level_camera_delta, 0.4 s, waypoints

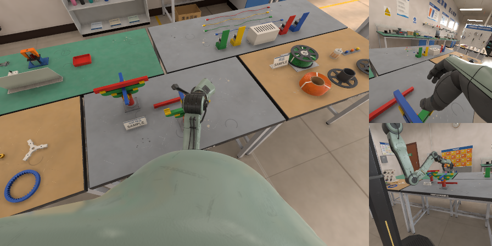R 63 626 541, -18 88 44, 69 -21 69, 60, tips 19 13 149, 30 93 150, 8 90 150, -13 48 80. Base. Head 10 60. Camera 870, 0 87 50, 100 0 0

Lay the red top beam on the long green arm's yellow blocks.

R462497523490476479478t500512499i500490500m500493500r500499500 B500500500
